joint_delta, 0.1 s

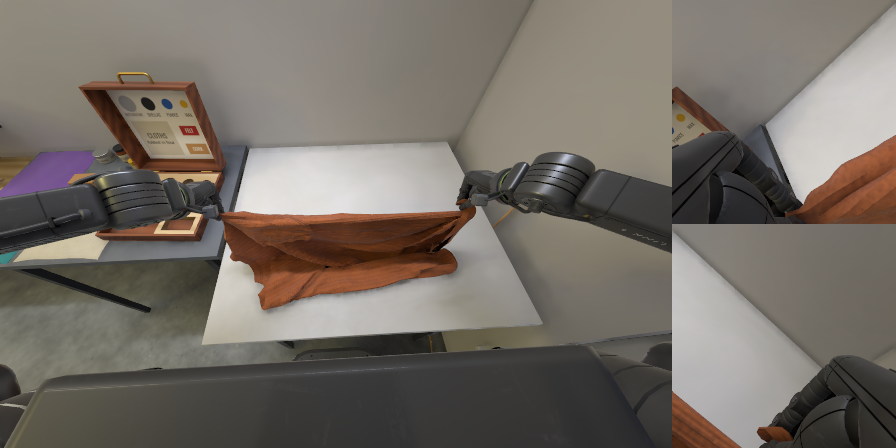R joints 112 87 -121 134 -129 59 -120, 441 -315 1019, 5 0 -100, 100 -2 5, 0, tips 14 28 105, 17 41 105, 3 40 106, -10 38 102, -24 75 92. L joints 110 74 -120 138 46 -64 76, 439 245 1018, 5 0 -100, -100 -1 -5, 0, tips 12 -30 105, 17 -42 105, 3 -37 104, -11 -38 102, -23 -40 92. Torso joints 768. Base. Head -3 56. Camera 123 -4 1426, 56 -3 -83, -5 -100 0

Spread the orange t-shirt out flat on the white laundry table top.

R504523507517512505475500t501522491i499489495m501494497r500501500l500500500 L505513503516505491494500t502480492i499511495m501502499r500500500l500500500 B500500500
